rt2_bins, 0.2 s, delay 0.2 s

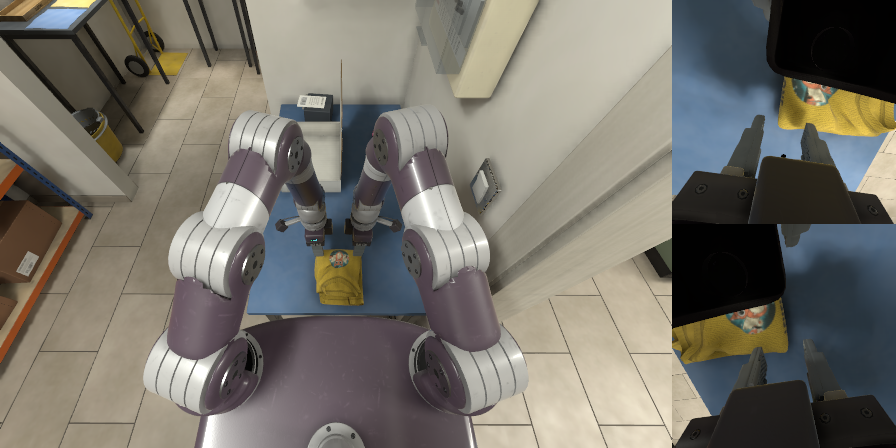R 417 -65 62, -4 5 -100, 100 -1 -5, 45. L 415 51 63, -5 -6 -100, -100 0 5, 45. Base. Head 0 58. Camera 12 0 830, 53 0 -85, 0 -100 0

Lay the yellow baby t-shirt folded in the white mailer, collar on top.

0 127 128 124 128 128 128 149 128 128 124 128 128 128 150 128 128 128 128 128
